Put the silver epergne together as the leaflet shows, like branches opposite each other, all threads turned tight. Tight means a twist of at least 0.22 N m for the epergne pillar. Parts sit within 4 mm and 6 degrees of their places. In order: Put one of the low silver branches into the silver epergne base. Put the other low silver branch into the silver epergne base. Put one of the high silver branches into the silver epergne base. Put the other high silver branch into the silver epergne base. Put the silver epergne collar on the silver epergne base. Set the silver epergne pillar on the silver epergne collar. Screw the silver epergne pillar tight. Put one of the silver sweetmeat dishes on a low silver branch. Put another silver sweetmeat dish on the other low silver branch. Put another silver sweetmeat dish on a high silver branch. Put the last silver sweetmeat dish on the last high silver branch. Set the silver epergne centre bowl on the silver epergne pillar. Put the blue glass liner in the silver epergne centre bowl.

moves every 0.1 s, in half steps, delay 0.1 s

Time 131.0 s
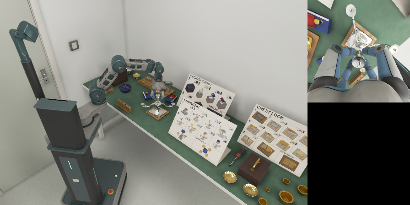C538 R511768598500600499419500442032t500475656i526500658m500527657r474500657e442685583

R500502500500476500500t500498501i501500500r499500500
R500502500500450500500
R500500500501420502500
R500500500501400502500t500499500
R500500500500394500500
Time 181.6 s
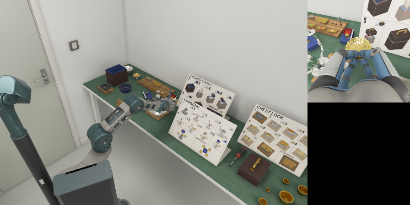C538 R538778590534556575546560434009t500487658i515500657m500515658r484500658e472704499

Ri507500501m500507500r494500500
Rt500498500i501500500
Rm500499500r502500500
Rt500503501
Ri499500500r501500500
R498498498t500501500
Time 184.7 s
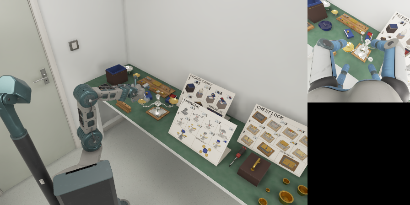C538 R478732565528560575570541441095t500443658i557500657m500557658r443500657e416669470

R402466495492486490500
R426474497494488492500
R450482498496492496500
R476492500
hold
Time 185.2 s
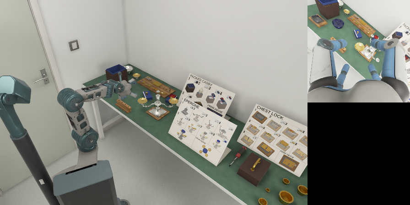C538 R458726564525561575578533447096t500443658i557500657m500557658r443500657e400669460

R500498500
hold
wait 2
B500500498
B500500493
B500500485
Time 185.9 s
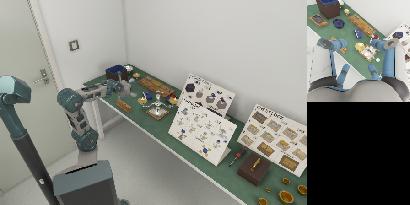C538 R459725564525562575577534446096t500443658i557500657m500557658r443500657e400669460

B500500476
R502500500 B500500468
B500500462
R502500500 B500500455
B500500449
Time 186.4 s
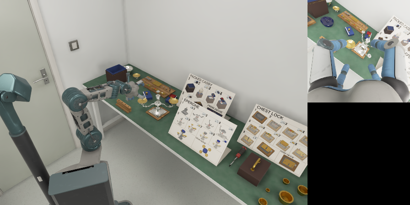C538 R476725558533562571571533438096t500443658i557500657m500557658r443500657e405669462

R502500500 B500500443
B500500438
B500500433
B500500428
B500500425
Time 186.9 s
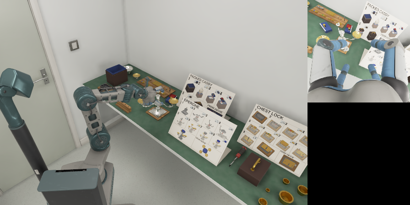C538 R509725540549562561554533423096t500443658i557500657m500557658r443500657e417669463

B500500422
B500500420
R501500497 B500500418
B500500418
B500500418
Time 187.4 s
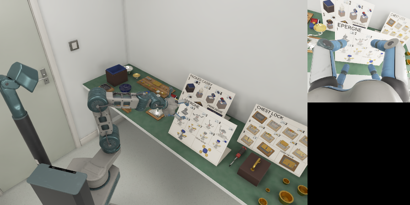C538 R545725506565562544528533410096t500443658i557500657m500557658r443500657e433669461

B500500420
B500500421
B500500424
B500500427
B500500431
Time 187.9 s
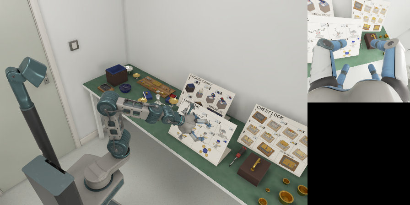C538 R567725463575562522500534406096t500443658i557500657m500557658r443500657e448669453

R499500502 B500500435
B500500441
B500500447
B500500454
B500500460
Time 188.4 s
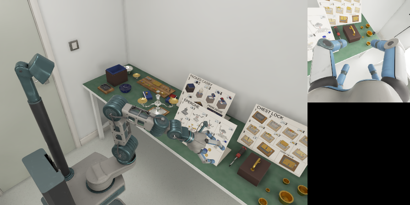C538 R576725427579562504479534408096t500443658i557500657m500557658r443500657e457669445

R501500503 B500500467
B500500474
R499498502 B500500483
R499498502 B500500490
R499500502 B502500497
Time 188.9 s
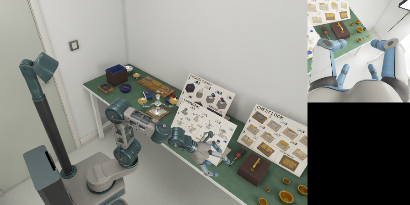C538 R577725411579562496469534411096t500443658i557500657m500557658r443500657e461669440

B508500500
B519500501
B531500501
B541500501
B549500500
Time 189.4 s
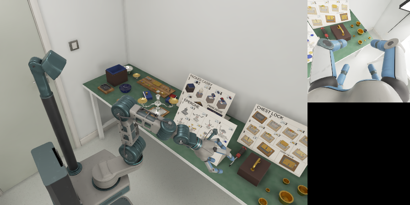C538 R585725417579562496469534411096t500443658i557500657m500557658r443500657e468669444

B555500500
B560500500
B564500500
B565500500
B563500500
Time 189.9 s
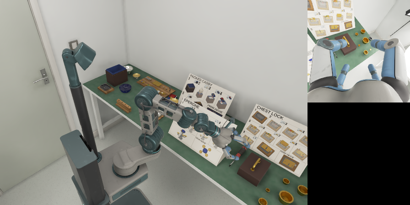C538 R611725437579562496469534411096t500443658i557500657m500557658r443500657e493669463

B560500501
B554500501
B547500500
B539500500
B529500500
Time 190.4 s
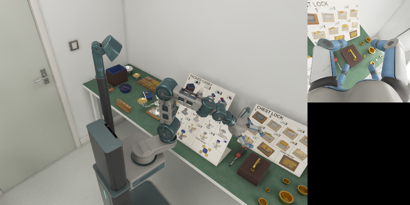C538 R635726455579562496469533411096t500443658i557500657m500557658r443500657e518669482

B517500500
hold
hold
hold
hold
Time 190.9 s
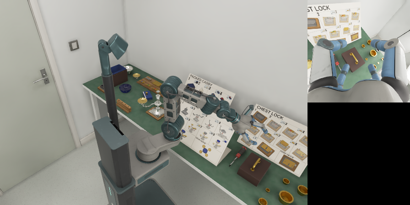C538 R640725459579562496469534411096t500443658i557500657m500557658r443500657e524669487

hold
hold
R512498516
R526498536
R542498561
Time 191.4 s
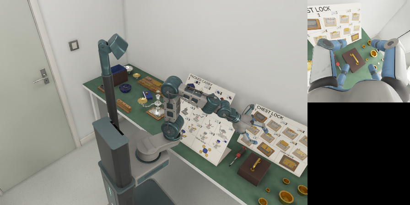C538 R642725461579562496469534411096t500443658i557500657m500557658r443500657e525669487

R555496579
R564496592
R565498598499500502500
R556508602498500506500
R544522599497498510500
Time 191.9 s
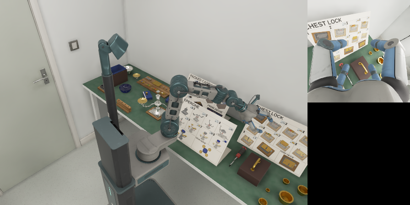C538 R657725483577563496469533411096t500443658i557500657m500557658r443500657e535669490

R525536592498496516500
R507548583496496522500
R487564573497494528500
R470578566495494534500
R456586556496492538500
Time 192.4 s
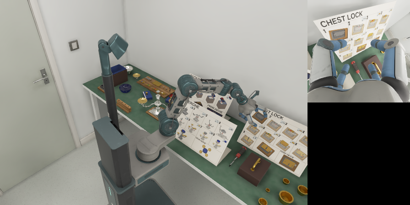C538 R659738505563577497466524409096t500443658i557500657m500557658r443500657e547673498

R447590550496492538500
R443592543498492539500
R441594542497490541500
R443594543499490541500
R443592543499490541500
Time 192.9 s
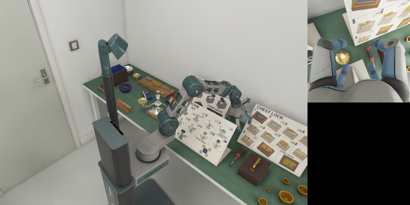C538 R644763518532595498468509406096t500443658i557500657m500557658r443500657e556678503

R446588539500490537500
R451580535501492533500
R462560527501494527500
R474540518501496519500
R487520509
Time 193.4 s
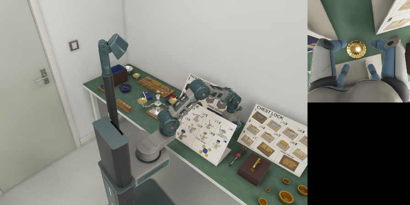C538 R631784528502600499473500404096t500443658i557500657m500557658r443500657e567687508

hold
R500500500
hold
hold
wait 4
R501516498
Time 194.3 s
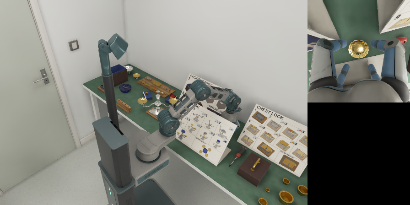C538 R630785528500600500473500404096t500443658i557500657m500557658r443500657e568688508

R499534498
R499546498
R498548499
R498540499
R498528499
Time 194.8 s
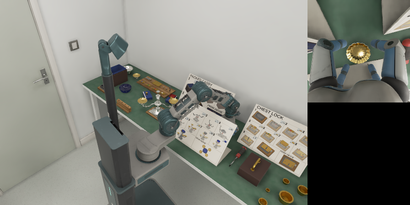C538 R630795528500600500473500404096t500443658i557500657m500557658r443500657e571691509

R499516498
hold
hold
hold
Rt500505500i495500500m500495500r505500500
hold
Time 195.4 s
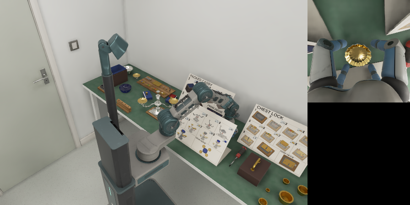C538 R630798528500600500473500404095t500443658i557500657m500557658r443500657e572693509

Rt500505500i495500500m500495500r505500500
Rt500505500i495500500m500495500r505500500
Rt500505500i495500500m500495500r505500500
Rt500505500i495500500m500495500r505500500
Rt500506500i495500500m500495500r505500500
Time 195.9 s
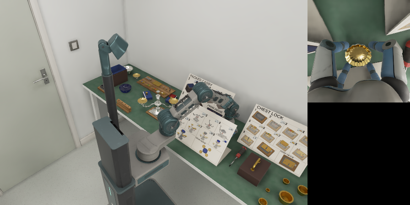C538 R630798528500600500474500404080t500451658i550500658m500550658r450500658e572693509

Rt500502500i495500500m500494500r505500500
Rt500500499i495500500m500499500r505500500
Ri495500500r500500499
Rt500505499i496500499m500494499r505500499
hold
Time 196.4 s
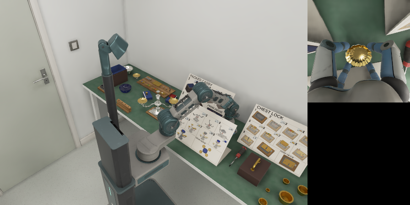C538 R630798528500600500473500404078t500452657i545500658m500549658r453500658e572693509

R500488500r506500499
R500470500i496500499
R500456500m500493498
R500452500
R500464500
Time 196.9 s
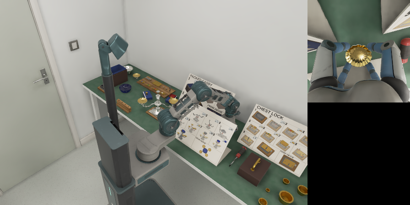C538 R630791528501600500473500404075t500454657i545500657m500548658r453500657e570690509

R501484498
hold
R500500500
hold
hold
R500480500
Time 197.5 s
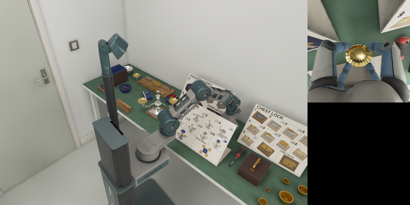C538 R630788528500600500473500404075t500453657i545500657m500548657r453500657e569689508

R500456500
R501424498
R501404498
R502388501
R500380500
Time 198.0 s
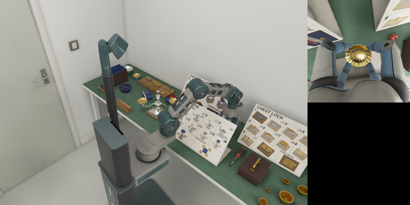C538 R630771527501600500474500404075t500453657i545500657m500548657r453500657e564684507

R500378500
R501382498
R500394500m499494499
R500410500
R500436500
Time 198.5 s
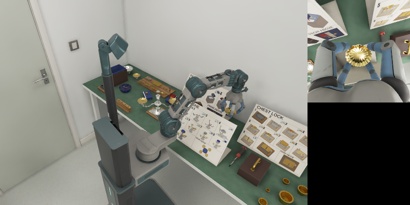C538 R630740527501600500473500404075t500453657i545500657m500548657r453500657e561680504

R498456499
R491458504
R477452508500496500500
R453450514500494500500
R428456520499492502500
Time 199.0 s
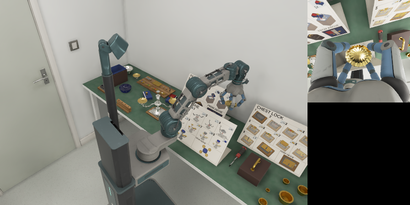C538 R626726528501600500475500403075t500453657i545500657m500548657r453500657e561680504

R406468527499488502500
R392478531500486500500
R384488531500486500500
R382494532499486502500
R383500533499484502500
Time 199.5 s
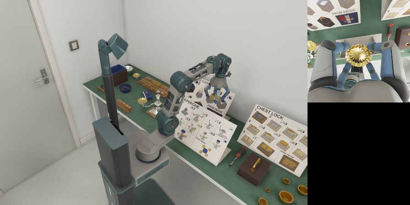C538 R599720536501600500486501401075t500453657i545500657m500548657r453500657e539671504

R385504533499484502500
R383510533499486502500
R383516533499486502500
R388522532499486502500m499494499r506500499
R392528531499486502500m499494499
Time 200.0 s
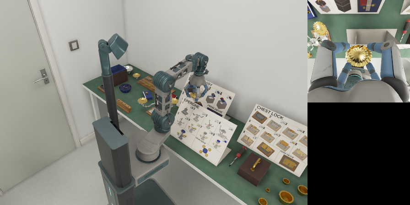C538 R568723546501600501500501400075t500453657i545500657m500548657r453500657e515668500

R395534530499486502500m499494499e436504485
R393540529499486502500m499494499
R393548529500486500500m499494499
R397554530500488500500m499494499
R397556528499488502500m499494499
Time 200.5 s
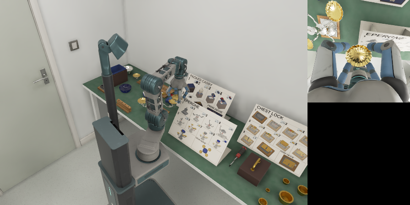C538 R540735554501600500513500401075t500453657i545500657m500548657r453500657e498669496

R399558529499486502500m499494499
R404554526502488501500m499494499
R413550524502488501500m499494499
R433538519m499495499
R455526513499494502500m499495499
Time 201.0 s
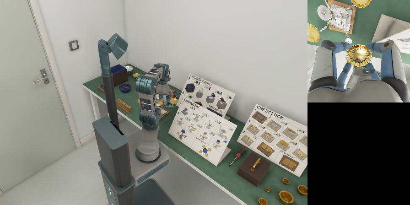C538 R515749561501600500524500403075t500453657i545500657m500548657r453500657e491670495

R476512506m499494499
R491502502502498501500m499494499
R500500500m499494499
Rm499494499
R502500501m499494499
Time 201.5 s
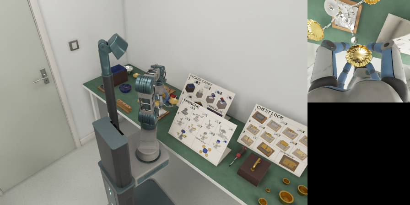C538 R510752563500600500526500403076t500454657i545500657m500548657r453500657e490670495

R501506513m499494499
R499514527m499494499
R498520537m499494499
R499524535m499494499
R500526523m499494499
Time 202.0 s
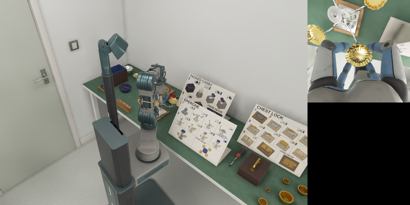C538 R510755569500600500526500403076t500454657i545500657m500548657r453500657e491669501

R501526511m499494499
R499524502m499494499
R500518500m499494499
R499514502m499494499
R501510502m499494499
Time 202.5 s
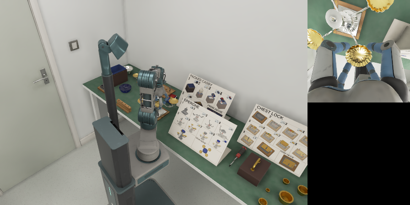C538 R510761571500600500526500403076t500454657i545500657m500548657r453500657e492668506

R501506502m499494499
Rm499494499
Rm499494499
Rm499494499
R499502502t500503499i497500499m499495499r505500499
Rt500501500i499500500m500498500r502500500
Rt500499500i501500500m500501500r499500500
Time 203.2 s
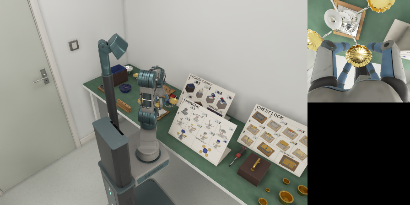C538 R510763571500600500526500403075t500454657i545500657m500548657r453500657e493668507

Rt500496500i503500500m500504500r496500500
Rt500494500i505500500m500506500r494500500
Rt500491500i511500500m500510500r490500500
Ri509500500r492500500
Rm500505500r495500500
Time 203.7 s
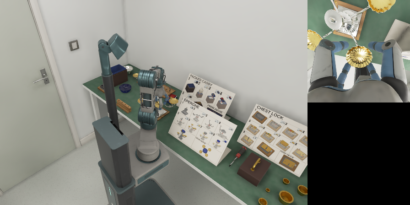C538 R510763571500600500526500403087t500448657i550500657m500553657r449500657e493668508

Rm500500501
Rm500499500
R501498498
R501486498
R500472500
R500456500
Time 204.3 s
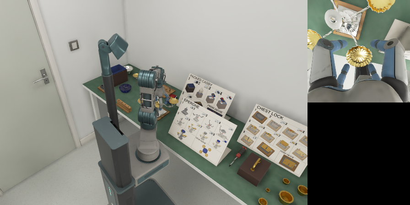C538 R510762571500600500526500403094t500444657i556500657m500557657r444500657e492668507

R500446500
R500450500
R500462500
R500480500
hold
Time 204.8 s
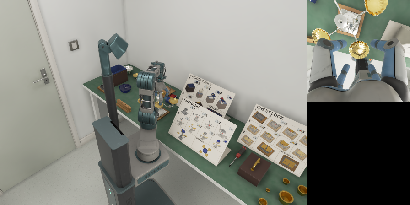C538 R510750571500600501526500403094t500444657i556500657m500557657r444500657e491669503

hold
hold
hold
R516496486501504496500t500511500i489500500m500489500r511500500
R534492472500508494500t500512500i488500500m500488500r512500500
R556486455501512490500t500512500i488500500m500488500r512500500
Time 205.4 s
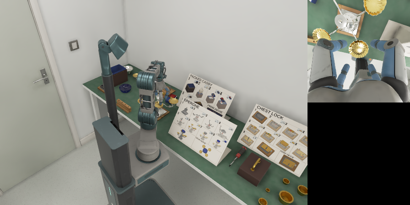C538 R511749570501600500525500403090t500446657i555500657m500555657r446500657e491669502

R573484443502516486500t500512500i488500500m500488500r512500500
R584480434502520484500t500512500i488500500m500488500r512500500
R590478427501522482500t500512500i488500500m500488500r512500500
R592480425501522480500t500512500i488500500m500488500r512500500
R592480425503522480500t500508500i488500500m500488500r512500500
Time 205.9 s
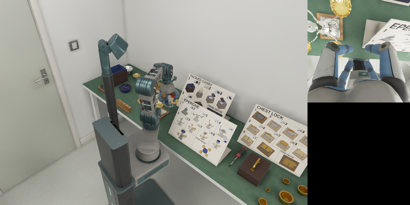C538 R531744555513599501509500400051t500466658i536500658m500536658r465500658e490671491

R595478424503522480500t500505500i495500500m500495500r505500500
R595478424503522480500t500503500i495500500m500494500r505500500
R594480426505522481500t500506498i492500497m500492497r508500497
R592480425507522481500t500502500i497500500m500497500r502500500
R595480424507522481500t500506498i492500497m500492497r508500497
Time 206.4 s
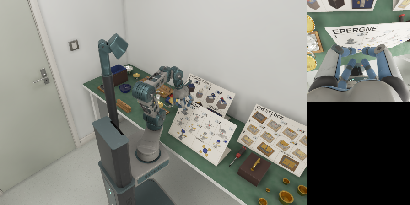C538 R556738535530595502490505401029t500476657i524500657m500524657r476500657e487674484

R595480424507520481500t500498501i502500501m500502501r498500501
R594478426507520481500e506512491
R592478425510520480500
R592478427511520480500
R592480427511520480500
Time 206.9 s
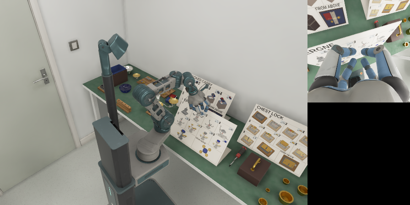C538 R581733514545589502473516405027t500477657i523500657m500523657r477500657e488678482

R592480425511518482500
R592480425513518483500
R592478425513518481500
R592478427514516479500
R592478427516516479500
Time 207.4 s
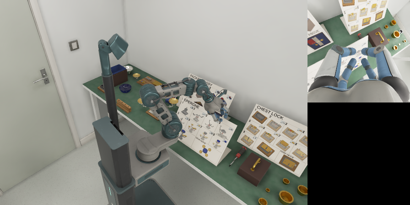C538 R606727494559581502461531413028t500476658i523500657m500523657r477500657e496677481

R592480427515516481500
R588480433515514483500
R578482440515512483500
R560486452512510487500
R542490468509506490500
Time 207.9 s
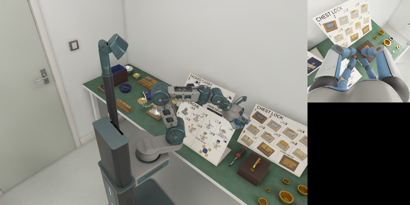C538 R629721476571570502455548424028t500476658i523500657m500523657r477500657e511672477

R520496487
hold
hold
hold
R502500501
